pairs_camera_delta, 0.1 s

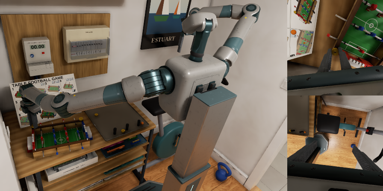R 312 -340 1596, -14 84 53, 81 -21 54, 128. L -693 187 1363, -13 83 53, 84 38 -38, 24. Base. Camera 1903, 14 -83 -53

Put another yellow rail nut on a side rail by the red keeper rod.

R: position x=-1 y=+0 z=+0 | L: position x=-1 y=+1 z=+1 rotation rx=-4.4 ry=+30.3 rz=+19.8 grip=-23 | base forward=+0 left=+0 turn_left=+0.0
